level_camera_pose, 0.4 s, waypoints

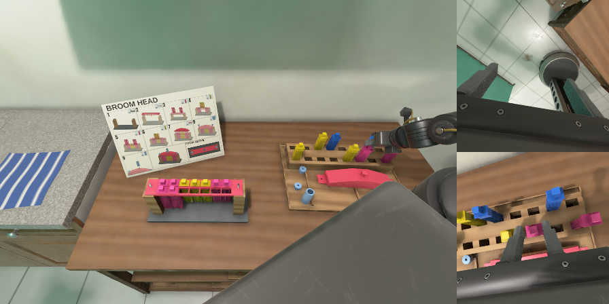R 541 596 544, 2 82 58, 100 0 -3, 31. L -594 330 7, 0 100 0, 87 0 50, 110. Base. Head -30 50. Camera 758, 0 77 64, 100 0 0
R635649386502582558600500497031 L351583252500600500587500550110 B500500500 E500500

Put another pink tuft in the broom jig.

R635654386502582558600500497031
